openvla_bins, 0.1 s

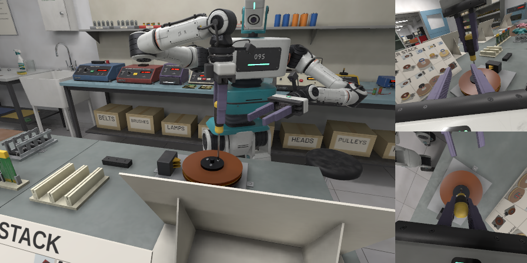R 66 -43 670, 1 91 42, 15 41 -90, 29. L 193 -41 701, -82 38 -43, -54 -25 80, 52. Base. Camera 463, -1 -91 -41

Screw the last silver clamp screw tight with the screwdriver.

128 128 127 128 86 109 38 128 128 128 128 128 128 103 128 128 128
